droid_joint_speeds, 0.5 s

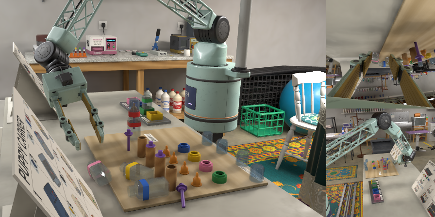R joints -25 62 81 76 56 57, 794 662 71, -18 81 -56, -98 -10 17, 56. Torso joints 154. Base. Camera 962 1612 418, -37 -89 -26, -92 38 3

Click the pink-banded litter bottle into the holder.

[-0.02, 0.15, -0.17, 0.19, 0.14, -0.11, 0.68, 0.000, 0.000, 0.000, 0.000]
